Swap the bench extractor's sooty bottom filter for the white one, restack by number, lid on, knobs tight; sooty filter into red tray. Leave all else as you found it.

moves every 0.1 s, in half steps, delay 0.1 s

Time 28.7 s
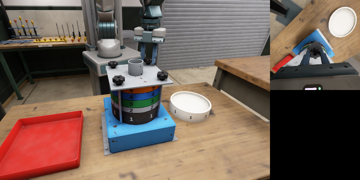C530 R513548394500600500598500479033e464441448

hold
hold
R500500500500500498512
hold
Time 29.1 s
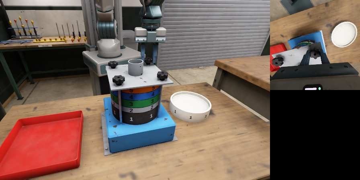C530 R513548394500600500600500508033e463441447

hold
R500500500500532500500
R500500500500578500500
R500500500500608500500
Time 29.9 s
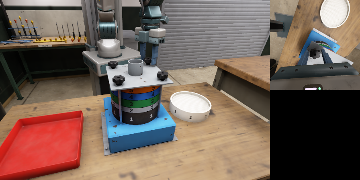C530 R513548394500600500567500426045e467440450

R500500500500618500500
R500500500500618500500
R500498500500618500500
R500500500500616500500
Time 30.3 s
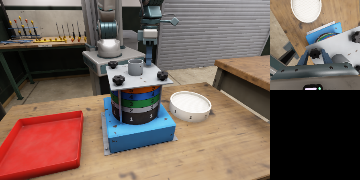C530 R513548394500600500486500401045e470440453

R500500500500616500500
R500500500500618500500
R500500500500618500500
R500500500500618500500
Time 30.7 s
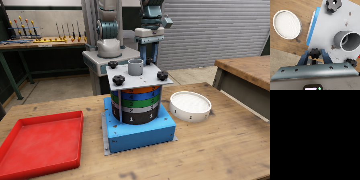C530 R513548394500600500415500447045e474440454

R500500500500618500500
R500500498500618500500
R500500500500618500500
R500500500498618500500e505500505
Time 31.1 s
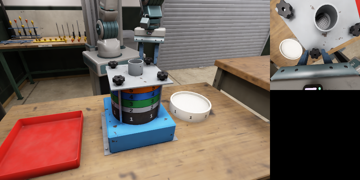C530 R513548394500600500405500531045e477440456

R500500500498618500500
R498500500500618498500
R500500500500616498500
R500498500500616500500
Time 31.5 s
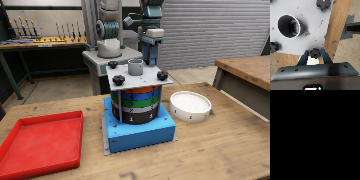C530 R513548394500600500453500588045e478440457

R500498500500618500500
R500500500498588500500
R500500500498540500460
R500500500500510500460
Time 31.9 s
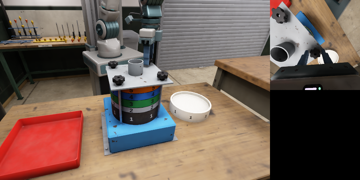C530 R513548394500600500540500592045e481440459

R498500500500500500460
R498500500500498500490
R498500500500498500490
R498500500500470500490
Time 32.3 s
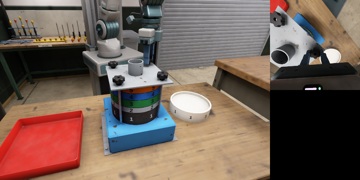C530 R514548394500600500543500590033e481440459

R498500500500426500500
R498500500502396500500
R498500500502388501500
R498500499500386502500
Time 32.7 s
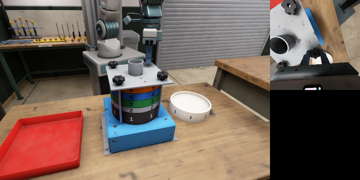C530 R514548394500600500510500600033e480440458

R498500499500386502500
R500500498500386502500
R500500498500386502500
R500500498500386502500
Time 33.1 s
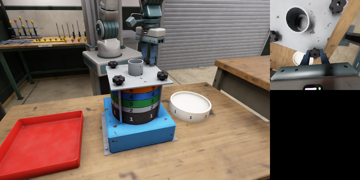C530 R514548394501600500425501566033e477440457

R500500498500386502500
R500500498500388502500
R500500498500388502500
R500500498500386502500
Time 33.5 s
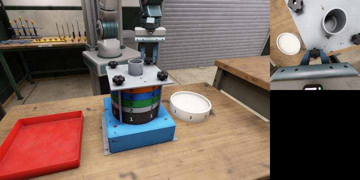C530 R513548394501600500400501499033e474440455

R500500498499386502500
R500500498499386502500
R500500498499386502500
R500500498499386502500
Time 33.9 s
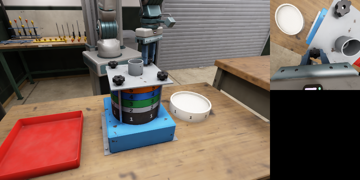C530 R513548394501600500442501418033e471440453

R501500498499388502500
R501500498498388500500
R502500500498386500500
R502500500498386500500
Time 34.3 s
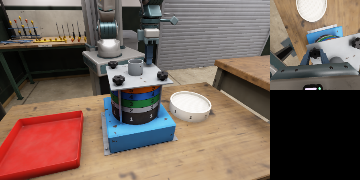C530 R513548394500600501521501402033e469440451

R502500500498386500500
R502500500498386500500
R500500500500386500500
R500500500500388500500
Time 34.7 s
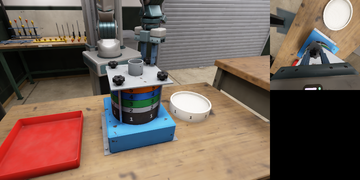C530 R513548394500600500587500451033e466441449

R500500500500388498500
R500498500500416500500
R500494500500462500500
hold
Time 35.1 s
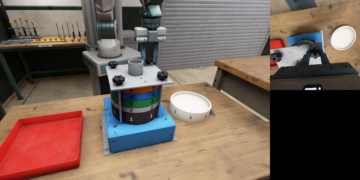C530 R513548394500600500597500525033e462441447

hold
R500498500500500500500
hold
hold
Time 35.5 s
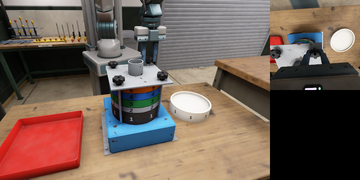C530 R514547394500600500596500529033e462441448

R500488500
R500470500
R483456498500516500500
R459454494500542500500
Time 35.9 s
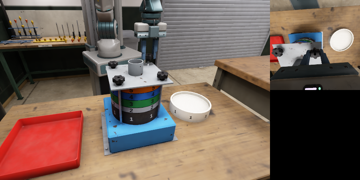C530 R513543394500600500596500527033e462440449

R426460492500566500500
R399472490500584500500
R380486491500594500500
R377498494500596500500
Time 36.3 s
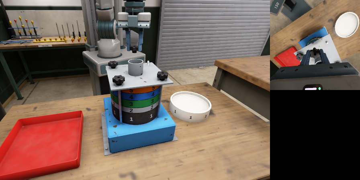C530 R496535392500600500597500475033e459436459

R378508498500594500500
R379518502500594502500
R382530505500596502500
R384538506500596502500
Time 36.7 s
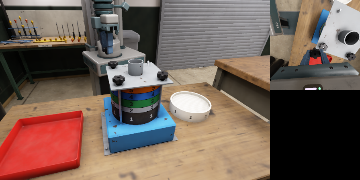C530 R470538392500600500557500418033e456435466

R389548509500594500500
R394560512500594500500
R403572514500596502500e466512463
R411582514500596502500e464516453
